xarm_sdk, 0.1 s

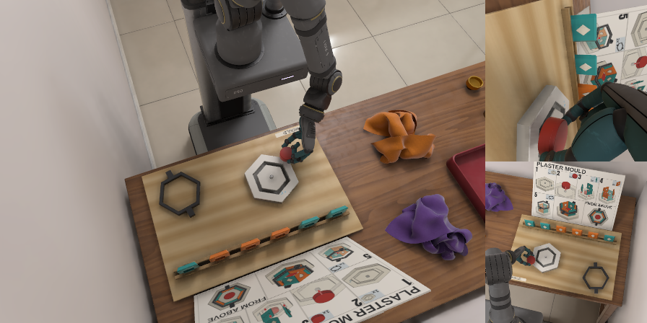R 408 24 63, -5 -64 -77, 100 -9 0, 22, tips 13 14 105, 13 60 105, 5 37 55. Base. Camera 729 -212 870, -39 12 -91, 32 95 -1
arm.set_servo_cartesian([407.6, 23.8, 62.7, 179.9, 39.9, 85.0])
arm.set_gripper_position(233)
arm.move_thumb(12.7, 13.8, 104.6)
arm.move_index(13.2, 60.2, 105.4)
arm.move_middle(5.3, 36.7, 55.0)
base.move(0.0, 0.0, 0.0)

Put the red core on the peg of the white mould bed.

arm.set_servo_cartesian([439.5, -21.7, 61.5, 179.9, 39.9, 94.0])
arm.set_gripper_position(75)
arm.move_thumb(14.6, 36.2, 99.6)
arm.move_index(15.6, 39.4, 99.4)
arm.move_middle(5.3, 37.7, 53.0)
base.move(0.2, 0.0, 0.0)
